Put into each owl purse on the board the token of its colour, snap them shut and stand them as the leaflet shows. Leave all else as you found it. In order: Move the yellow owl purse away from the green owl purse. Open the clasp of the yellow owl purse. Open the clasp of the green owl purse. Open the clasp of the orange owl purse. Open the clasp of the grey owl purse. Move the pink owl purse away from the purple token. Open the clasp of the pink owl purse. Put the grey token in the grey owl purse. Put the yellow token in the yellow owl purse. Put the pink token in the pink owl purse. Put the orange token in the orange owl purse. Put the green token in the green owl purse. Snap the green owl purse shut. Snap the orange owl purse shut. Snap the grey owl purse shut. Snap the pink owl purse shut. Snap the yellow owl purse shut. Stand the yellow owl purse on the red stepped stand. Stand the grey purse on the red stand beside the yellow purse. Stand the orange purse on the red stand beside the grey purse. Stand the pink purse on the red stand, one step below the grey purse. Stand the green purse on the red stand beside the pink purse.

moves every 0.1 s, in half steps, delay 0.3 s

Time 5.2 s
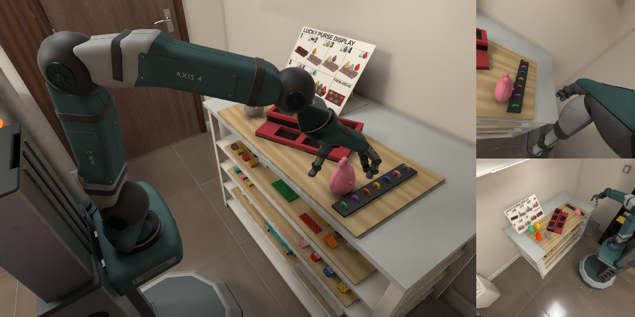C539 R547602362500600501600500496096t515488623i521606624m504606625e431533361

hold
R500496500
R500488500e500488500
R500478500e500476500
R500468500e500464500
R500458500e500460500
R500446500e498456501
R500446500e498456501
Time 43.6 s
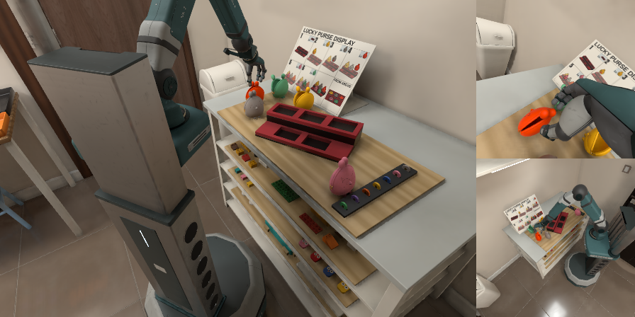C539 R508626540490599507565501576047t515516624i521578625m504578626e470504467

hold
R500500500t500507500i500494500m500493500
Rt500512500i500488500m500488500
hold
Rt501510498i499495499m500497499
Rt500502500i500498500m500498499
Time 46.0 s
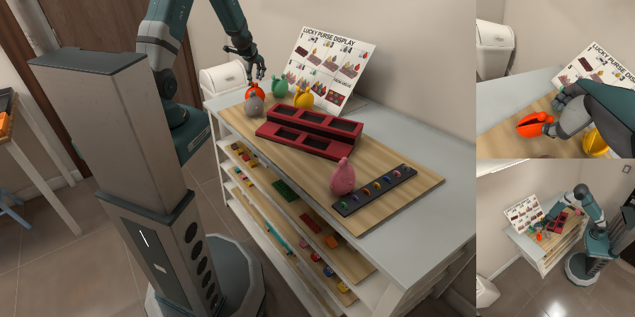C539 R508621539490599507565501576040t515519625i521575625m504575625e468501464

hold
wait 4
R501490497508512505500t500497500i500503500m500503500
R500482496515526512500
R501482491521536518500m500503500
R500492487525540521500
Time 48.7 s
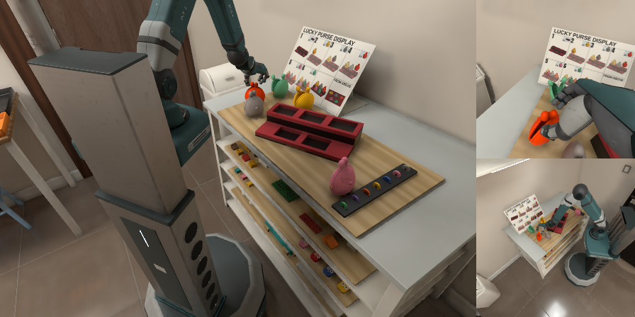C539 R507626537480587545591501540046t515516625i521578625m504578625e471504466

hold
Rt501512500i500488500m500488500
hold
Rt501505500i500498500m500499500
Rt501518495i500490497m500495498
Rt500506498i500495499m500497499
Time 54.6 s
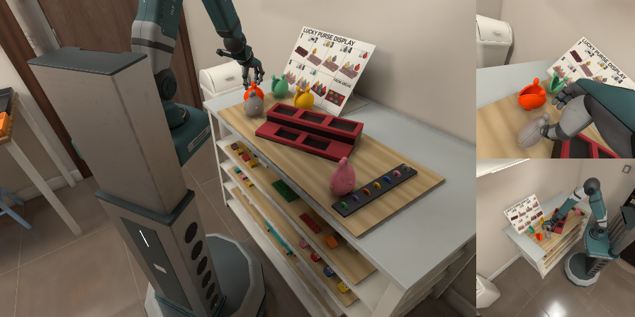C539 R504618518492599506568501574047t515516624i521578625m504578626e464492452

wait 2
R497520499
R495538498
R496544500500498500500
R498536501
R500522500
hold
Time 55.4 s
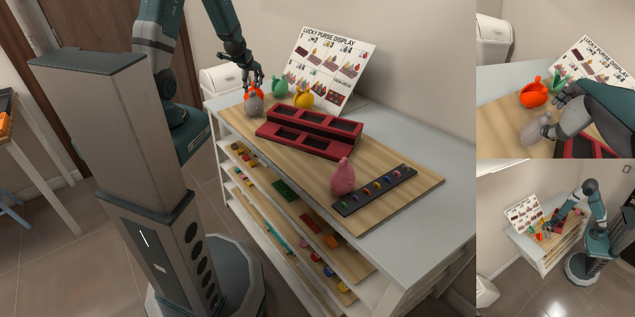C539 R504625518492600506567501574047t515516624i521578625m504578626e467495456

hold
hold
Rt500512500i500489500m500488500
hold
Rt500504500i500495500m500496500
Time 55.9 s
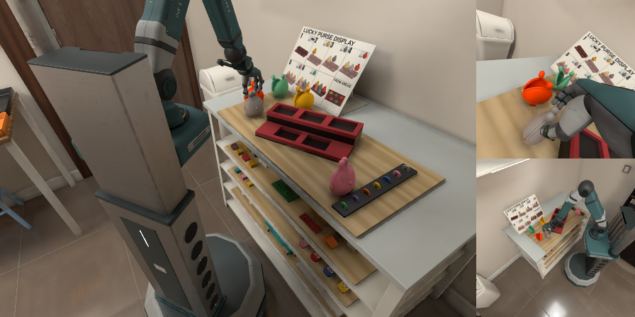C539 R504627518492600506567501574047t515516624i521578625m504578626e468497458

Rt501511498i500494499m500497499
Rt502525492i499486496m501493497
Rt504534487i499479493m501489495
Rt502524491i499485495m501491496
Rt501511496i500492498m500493498
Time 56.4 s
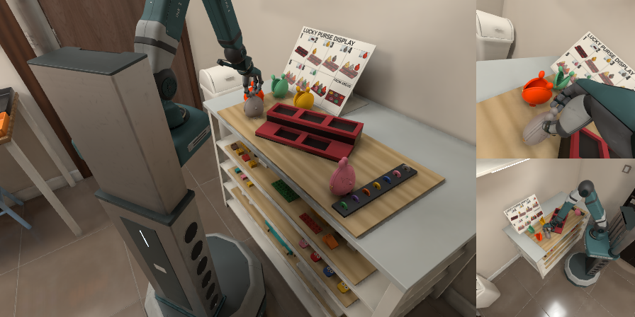C539 R504627518492600506567501574015t516535622i521563624m504567625e468497458

Rt500505499i500495499m500494499
Rt500503500i500497500
Rt499500500i500501500m500498499
Rt499497501i500503501m500499500
Rt499495501i500504501m500500501
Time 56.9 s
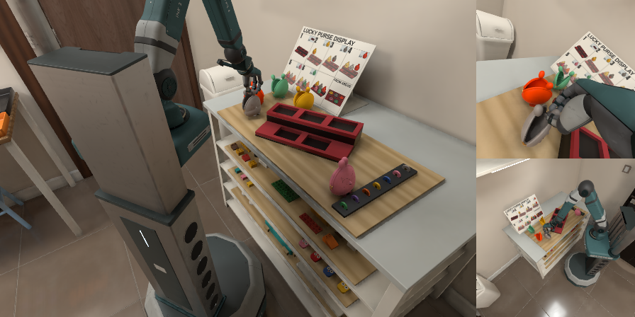C539 R504627518492600506567500574008t516539621i521559623m504565624e468497458

R500494500t500498500i500501500m500499500
R500482500t500502499i500498499
R500472500t501501499i500500499m500502499
R499470498t500498500i500503500m500505500
R500476500t500488501i500510501m500510500
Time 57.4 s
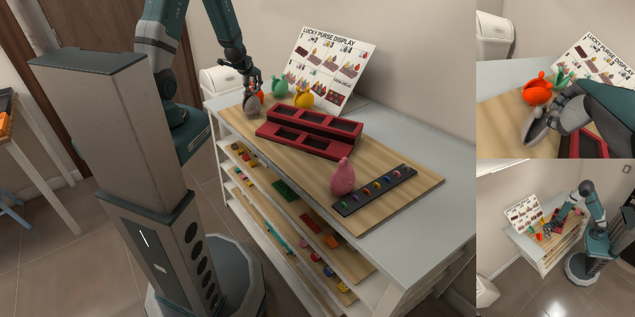C539 R504626518492600506567501574012t516536622i521562624m504564625e467496457

R500482500t499486503i500510502m500507501
R500488500t499488502i500508501
Rt500493502i500504501m500502501
Rt500496500i500502500m500501500
hold
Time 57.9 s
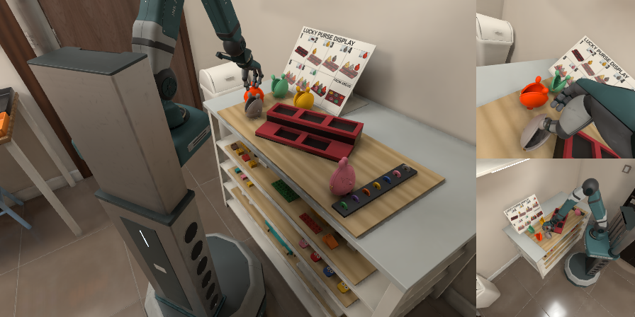C539 R504620518492600506567500574034t515524624i521572625m504573625e465493453

Ri500501500
R498506494t500499500
R493514488
R489522481
R487524477
R495520474500502500500
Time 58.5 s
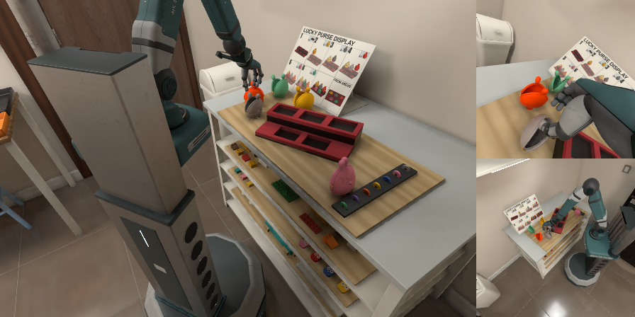C539 R503621517492600506567500574039t515520624i521574625m504574625e465493453

R507516474500506500500
R516514475500508500500
R519512476500508500500
R516508481500506500500
R509504490
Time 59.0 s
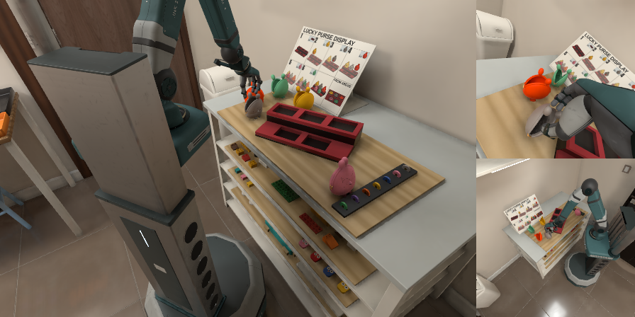C539 R503626511493600507570500572040t515519624i521574625m504574625e467494454

hold
R502500499
hold
hold
R499474503t500499500i500501500m500501500
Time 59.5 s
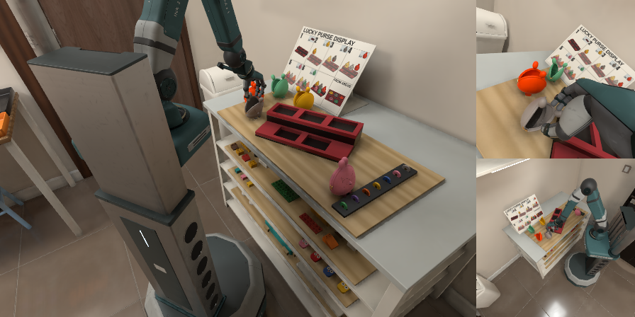C539 R505627508493600507572500570040t515519624i521574625m504574625e468495453

R500448500497498499500
R511430477490490495500
R526430450479482489500
R544444422467472486500
R556462403460464485500
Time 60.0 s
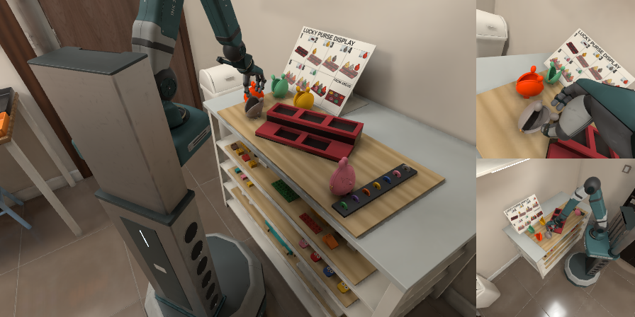C539 R506619507494600504570501572041t515519624i521575625m504575625e464490446

R562478392457460486500
R565490387457458488500
R566498384457458493500
R567502381458458496500
R568502379461458499500
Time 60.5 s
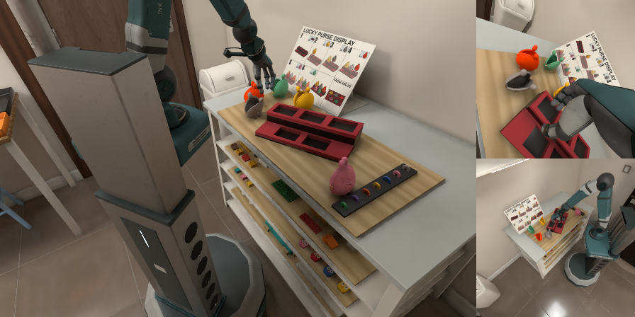C539 R521609479512594469543523587041t515519624i521575625m504575625e459485434

R568502379465456502500
R568502377466456506500
R567504375469456509500
R569504374473454512500
R568504373476454515500
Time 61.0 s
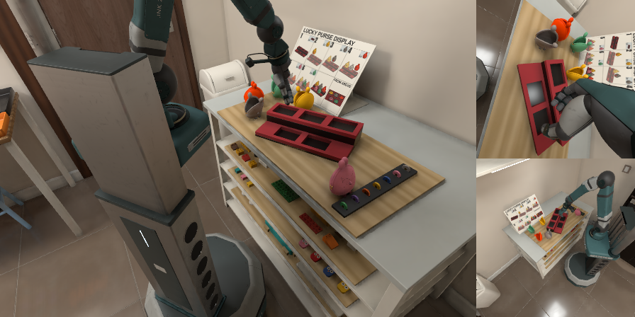C539 R537609449527582449508551586041t515519624i521575625m504575625e466487429

R566504373480454516500
R564506374485452516500
R561512377489452517500
R558518385492456518500
R547522408497464514500
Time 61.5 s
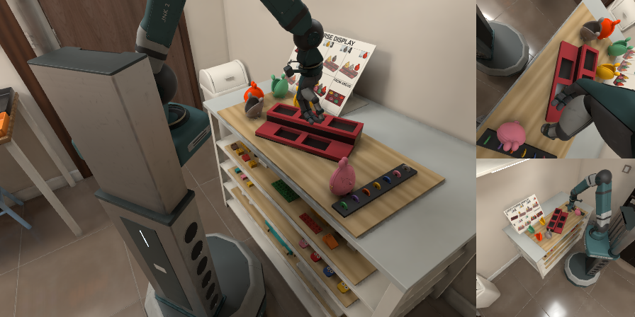C539 R553609422538577448471563572041t515519624i521575625m504575625e480491422

R535520432498472511500
R522514456500482506500
R514510474500490504500
R507506489
R501502497500498500500
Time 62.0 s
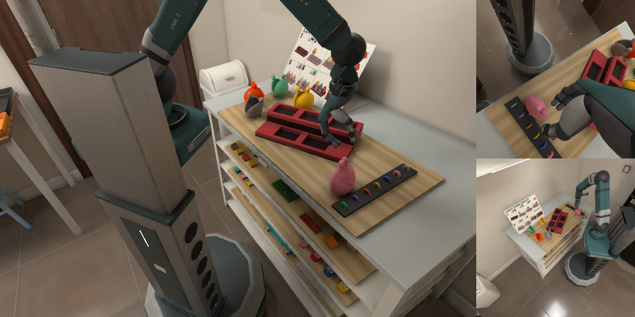C539 R564614400542580457444560557041t515519624i521575625m504575625e492499414

R500500500
hold
R500502500
R497516499
R497534497
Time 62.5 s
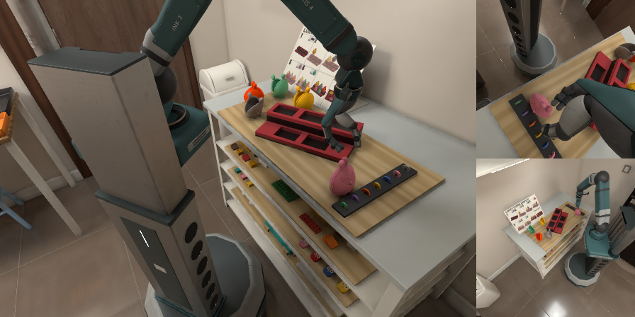C539 R565614399543580458443560556041t515519624i521575625m504575625e493500414

R497546497
R497550497
R497542499
R498532501
R500516500
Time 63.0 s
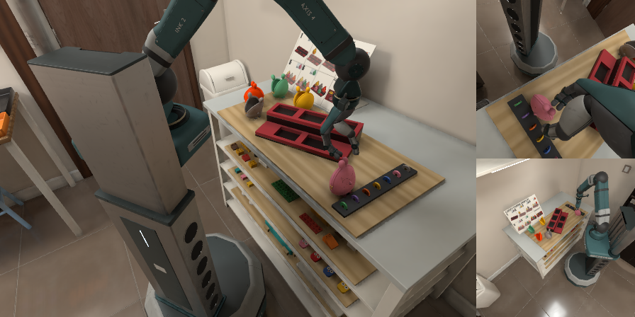C539 R564624399543580458443560556041t515519624i521575625m504575625e497503413

hold
R500500500
hold
Rt500506500i500495500m500494500
Rt500512500i500489500m500488500
Ri500489500m500488500
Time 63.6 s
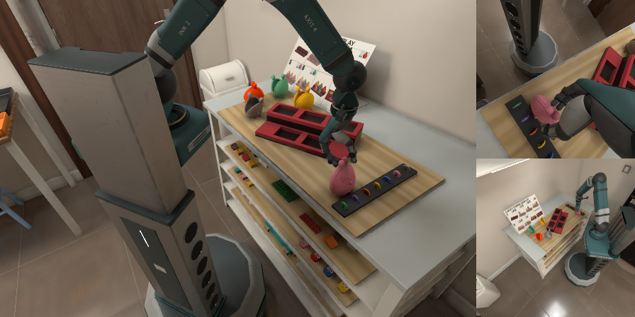C539 R564627399543580458443560556041t515519624i521575625m504575625e499505413

Rt500510500i500488500m500488500
Rt500508500i500495500m500495500
Rt500502500i500495500m500496500
Rt500500499i500499499m500499499
Rt501505498i500495498m500497498
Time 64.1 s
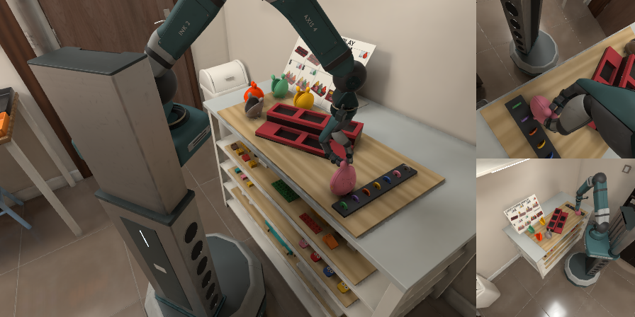C539 R564627399543580458443560556014t515532624i521561625m504561626e499505413

Rt501511496i500493497m500495497
Rt501512496
hold
Rm501495499
Ri499494498
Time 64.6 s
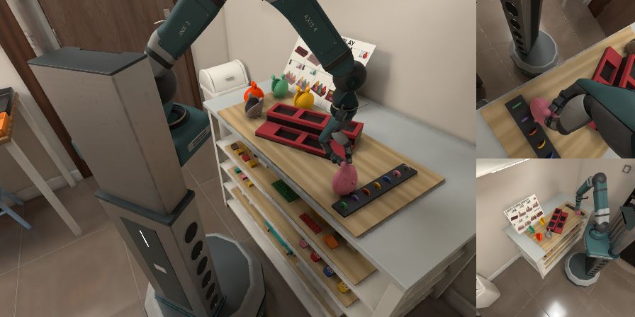C539 R564627399543580458443560556010t516534623i521558624m504560625e499505413

hold
Rm500494498
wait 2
R496484506500510500500
R491470516500522500500
R486466533500544500500
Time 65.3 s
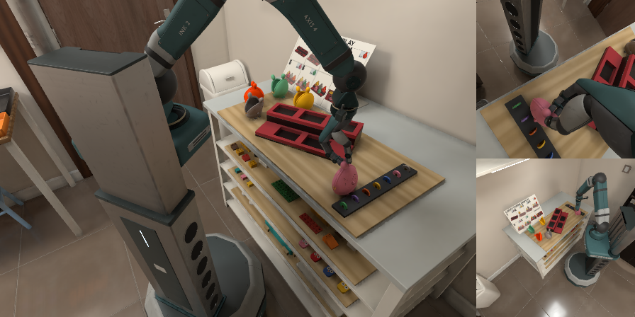C539 R564627399542580458443560556010t516533623i521557624m504559625e499505413

R481474546500562500500
R476486556500580500500
R473494561500590500500
R473506559500586500500
R476516549500576500500
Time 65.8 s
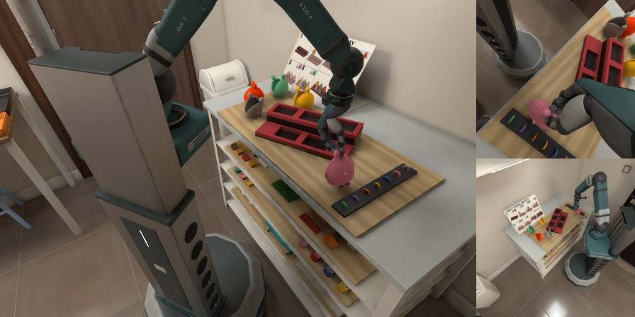C539 R559621407521580444472560575010t516534623i521557624m504559625e495501417

R482522537500562500500t499511497m500494497
R488524526500546500500
R493522515500526500500
R498518505
R500512500
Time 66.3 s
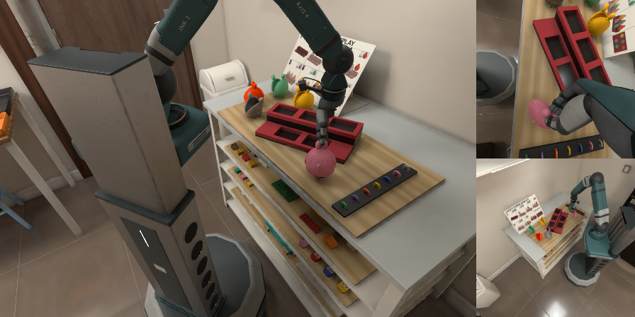C539 R552625419482580442523560576009t515534623i521557624m504559625e496503422

R500504500
hold
hold
R499500498t500508498i500496499m501495498
Rt500503499i500499499m500498499
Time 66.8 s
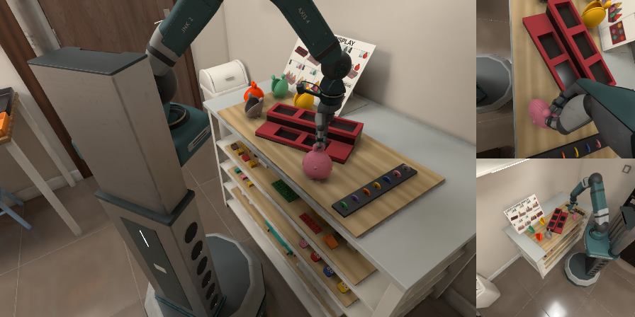C539 R552627420482580443524560576009t515534623i520557624m503559625e498504422

R499500496t500499500i500501500m500501500
R499500496500502500500t500497500i500503500m500503500
Rt500495500i500505500m500505500
R499500498t500482500i500518501m500518499
Rt500484501m500516500
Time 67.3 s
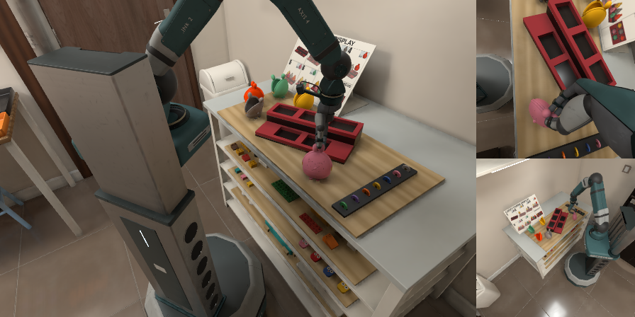C539 R552627419481580443524560576013t515532624i521559624m504561626e497504422

Rt500490501i500512501m500511500
Rt500497500
Ri500502500
R500496500
R500474500
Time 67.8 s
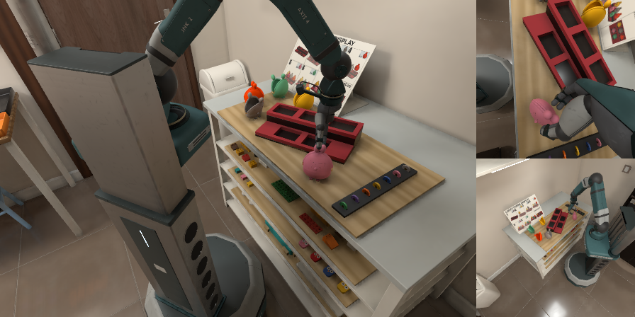C539 R551627419481580443525560576046t515516624i521577625m504578625e497504422

R500450500499502498500
R499438498501518491500
R500440496502536482500
R500456494507558472500
R500474494511576462500
R499488492518584457500
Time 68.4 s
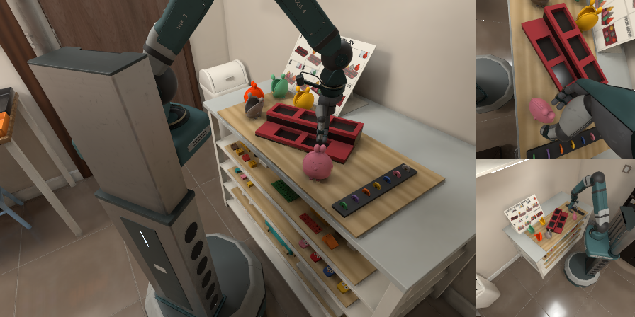C539 R552616419480582446538558572047t515516624i521578625m504578625e489497421

R498496490525584457500
R498508490529580457500
R497518491532574459500
R495522491528558466500
R495520493523542475500
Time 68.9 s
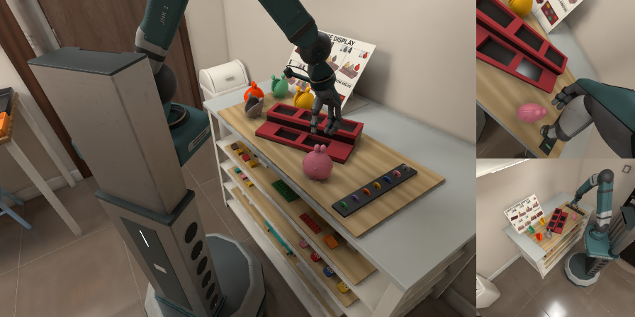C539 R552613418481594473589528536047t515516624i521578625m504578625e477490418

R498514494515528484500
R499510496509516490500
R499506498505508496500
hold
hold
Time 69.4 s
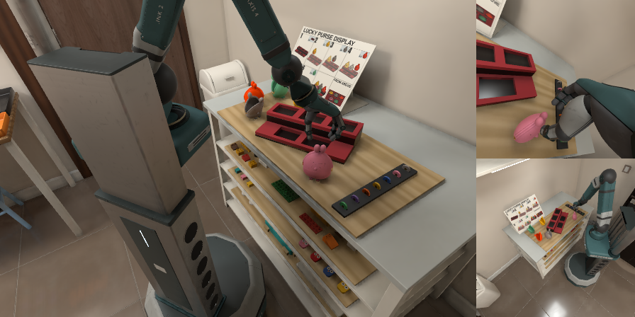C539 R552618417499600498600501499047t515516624i521578625m504578625e477490416

hold
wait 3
R498520501497498499500
R496538501497496499500
R497544503
R501536502
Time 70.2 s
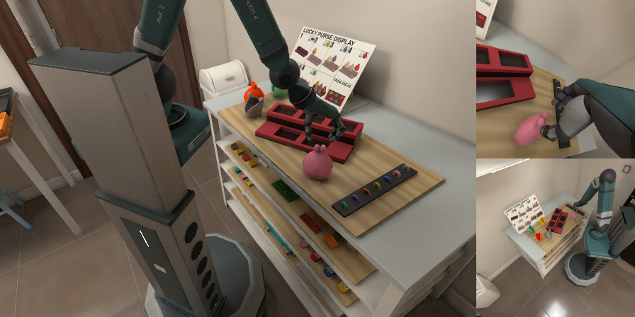C539 R551620417500600499600500497047t515516624i521578625m504578625e478491416

R500522500
hold
hold
hold
Rt500512500i500488500m501488500
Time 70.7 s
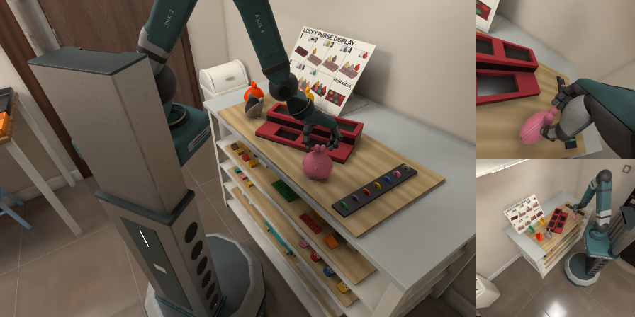C539 R551627417500600498600500498047t515516624i521578625m504578625e485495416

hold
Rt501504500i500498500m500499500
Rt502516496i500491497m500496498
Rt503531489i500481494m500491496
Rt503534486i499477492m500487495
Rt503530487i499480493m500487496
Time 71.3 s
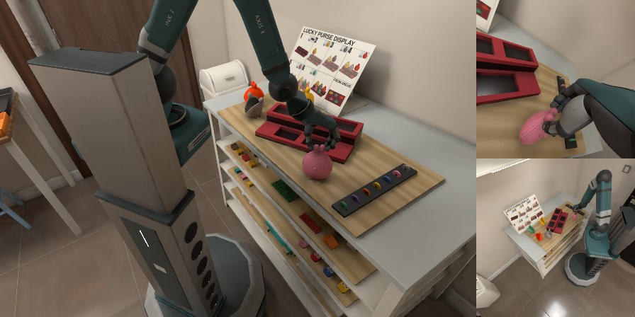C539 R551627417500600498600500498032t515524624i521570625m504571626e485494416

Rt501515494i499489497m501488497
Rt500507499i500494499m501490498
Rt499501500i500498500m501493498
Rt498496502i501503501m501496499
Rt498494502i500506502m501497499
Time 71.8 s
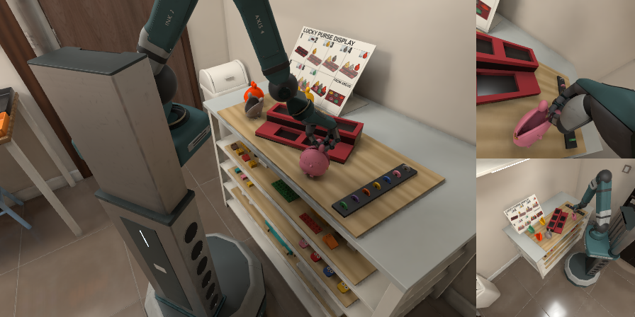C539 R551627417500600498600500498002t517543620i520555622m504565625e485494416

Rt498493502i500507502m500498499
Rt499496502i500503502m500497500
R500492500t500501500i500498500m500499500
R500480500t501504499i500496499m500502501
R500472500t501501498i500500498m500505500
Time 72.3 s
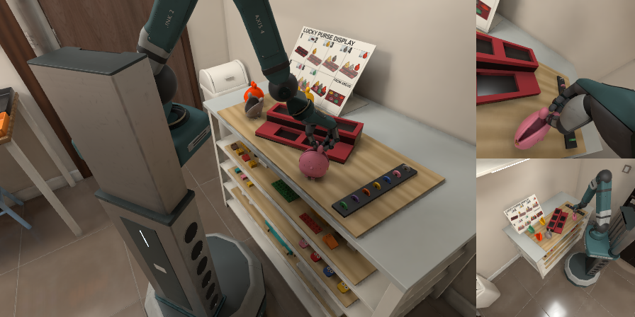C539 R551627417500600498600500498012t515535623i521561625m504563624e485494416

R498472501t500494500i500505500m500508500
R500476500t500485502i500513501m500509500
R500482500t499485502i500512501
R500490500i500509501
Rt500494501i500505501
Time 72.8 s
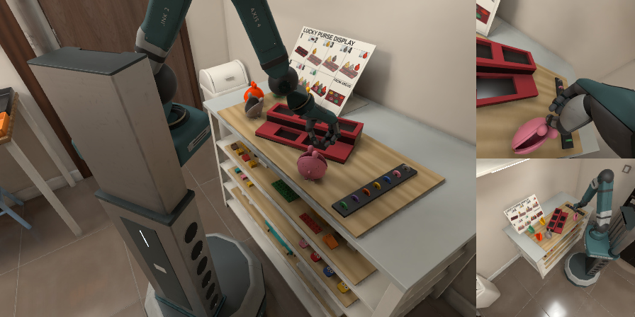C539 R551622417500600498600500498016t516534622i521562624m504569625e480491416

Rm500501500
hold
Rt500499500
hold
hold
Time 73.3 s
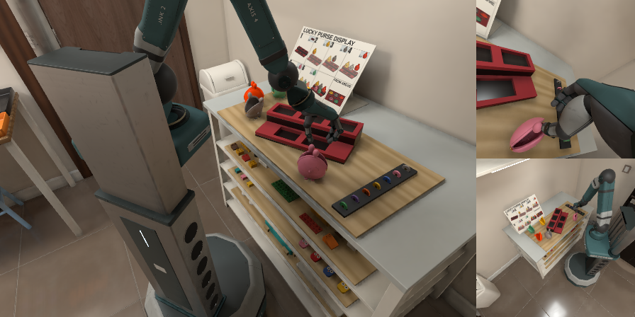C539 R551620417500600498600500498039t515520624i521574625m504574625e478491416

R490506502
R476514505
R469520507500498500500
R466520506
R468518499
R473516491500502500500
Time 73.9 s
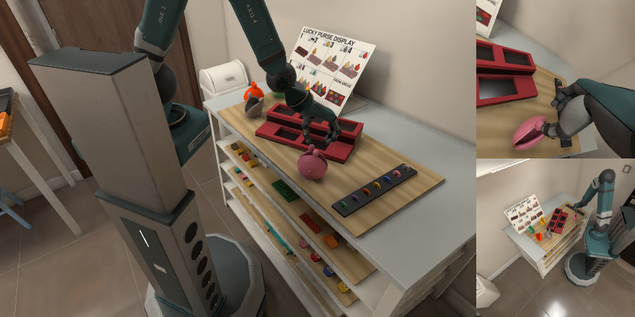C539 R548622418500600499600500498040t515519624i521574625m504574625e479491417

R480512480500506500500
R483510470501510502500
R486510467501510502500
R486510469500508500500
R491506480500506500500
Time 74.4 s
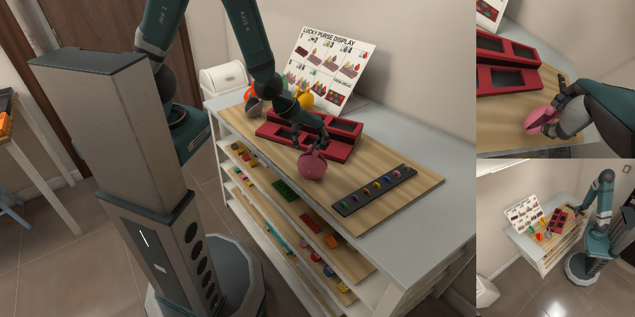C539 R541626416500600498600500496040t515519624i521574625m504574625e480491415

R497502491
hold
hold
hold
hold
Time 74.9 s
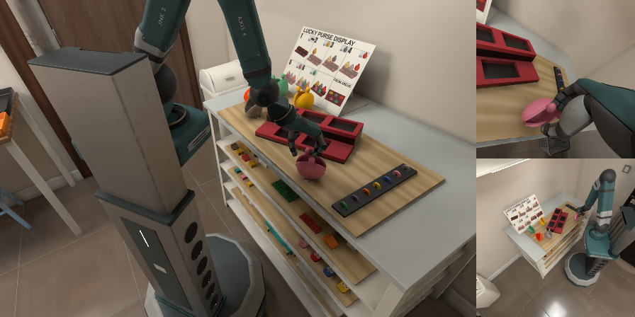C539 R539627411500600499600500491040t515519624i521574625m504574625e480492414

hold
hold
hold
R501478502
R502456506500498500500
R500448504
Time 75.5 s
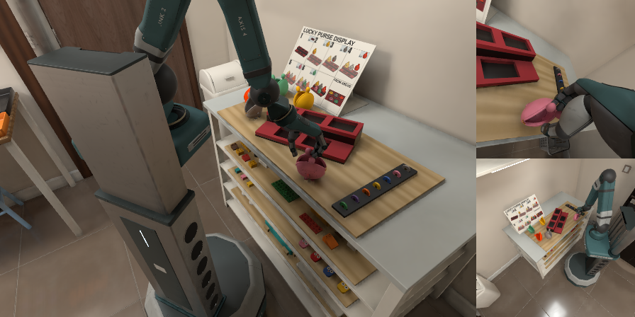C539 R539627410500600499600500491040t515519624i521574626m504574625e480492413

R499456503
R502474499
R502490499
hold
hold
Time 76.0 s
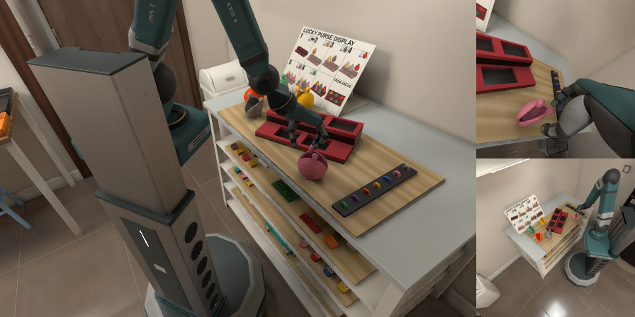C539 R539617411500600498600500492040t515519624i521574626m504574625e469487415

hold
Rt500498501i500503501m500498499
Rt500491502i499512502m500486492
Rt500480501i497522500m501472474
Rt500474499i495525498m502473462
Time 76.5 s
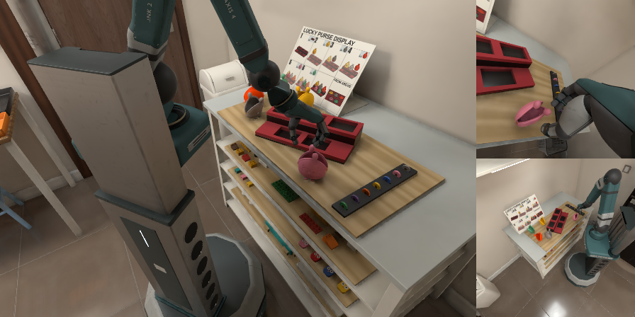C539 R539617411500600498600500492040t515519624i521574626m504574625e469487415

Rt500478497i496519496m502486464
Rm501498478
Ri499503499m500499491
Rm500499494
hold
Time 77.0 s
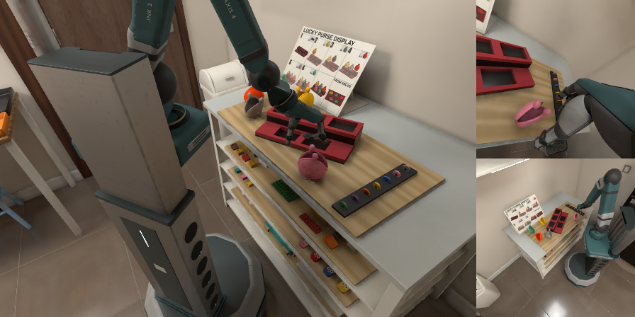C539 R539617411500600498600500492067t515491624i516603625m506544583e469487415

hold
R513506483490490497500t500502501i500498501
R527512464479480495500t500511501i500489501
R543520444466470493500i500489501
R552526427457464493500t500513500i500487500
